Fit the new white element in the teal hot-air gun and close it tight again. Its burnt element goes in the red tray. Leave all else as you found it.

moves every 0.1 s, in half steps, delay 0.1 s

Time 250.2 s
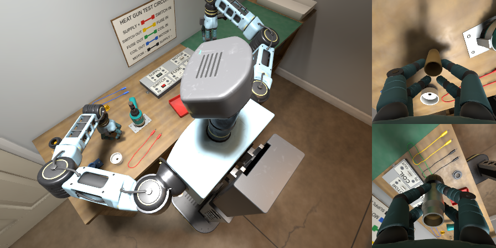C561 R528647463500600500524500403007t519488629i519511629m481511629r481488630e581618414 L402707349500600500595500531025t519519631i519478631m481487629r481513629e410628276

Ri502483491m502484492r502518491
Ri502483491m502484492r502518491
Ri502483491m502484492r502518491 Lt500496499i500507498
Ri502483491m502484492r502518491 Lt500499500i500502500
Ri502483491m502484492r502518491 Lt500501500i500499500m500499500r500501500
Ri502483491m502484492r502518491 Lt500503500i500496500m500496500r500504500
Ri502483491m502484492r502518491 Lt500505500i500495500m500493501r500508501
Ri502483492m503484492r502518491 Lt500509500i500492500m500489502r500512502
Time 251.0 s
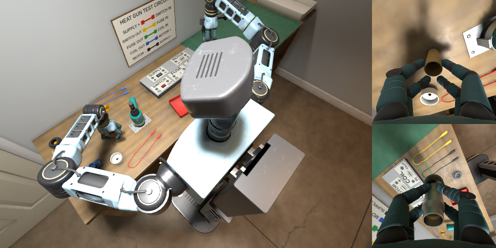C561 R528647463500600500524500403007t519488629i519511629m481511629r481488630e581618414 L402707349500600500595500531030t519522631i519476631m481485629r481515629e410628276

Ri502483492m503484492r502518491 Lt500506500i500497500m500489502r500511502
Ri503483491m503484492r502518491
Ri503483491m503484492r503518491 Lm500495501r500505501
Ri503483491m503484492r503518491
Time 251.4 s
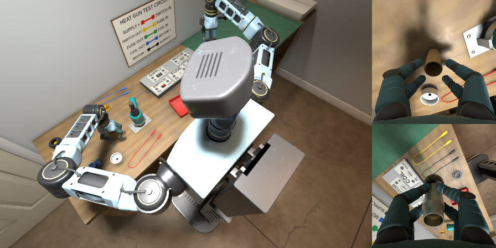C561 R528647463500600500524500403007t519488629i519511629m481511629r481488630e581618414 L402707349500600500595500531041t519528631i519471631m481474631r481526631e410628276

Ri503483491m503484492r503518491 L501496497m500498500
Ri503483491m503484492r503518491 L501478497
Ri503483491m503484492r503518491 L501456497t500499500i500502500m500501500r500499500
Ri503483492m503484492r503518491 L499430498t500493499i500510498m500510498r500490498
Ri503483492m503484492r503518491 L499408498t500499500i500502500m500501500r500499500
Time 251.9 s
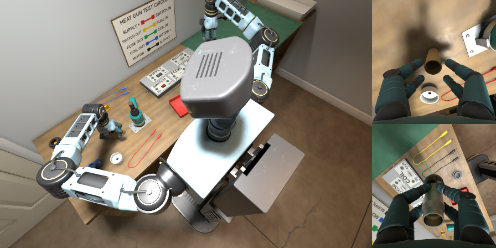C561 R528647463500600500524500403007t519488629i519511629m481511629r481488630e581618414 L402705349500600500595500531040t519528631i519472631m481472631r481527631e410627276

Ri503483492m503484492r503518491 L504386499t500491498i500514497m500513497r500487497
Ri503483491m503484492r503518491 L510370505t500501501i500498501m500497501r500503501
Ri503483491m503484492r503518491 L525366517
Ri503483491m503484492r503518491 L542370530t500503501i500494501
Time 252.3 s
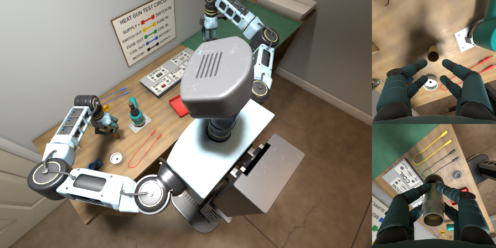C561 R528647463500600500524500403007t519488629i519511629m481511629r481488630e581618414 L403689349500600500595500531025t519522630i519481630m481481630r481519630e410621273

Ri503483491m503484492r503518491 L563386548m500497501e515452548
Rt498509496i503483491m503484492r503518491 L581404561e521454565
Ri503483492m503484492r503518491 L596428572e527462582
Ri503483492m503484492r503518491 L604448578e533468586
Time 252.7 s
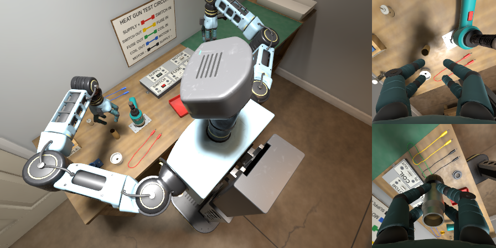C561 R528647463500600500524500403007t519488629i519511629m481511629r481488630e581618414 L410670356500600500595500531033t519525631i519475631m481475631r481525631e411614279

Ri503483492m503484492r503518491 L603468576e535480587
Ri503483492m503484492r503518491 L592488569
Ri503483492m503483492r503518491 L568516548
Ri503483491m503483491r503518491 L539542526
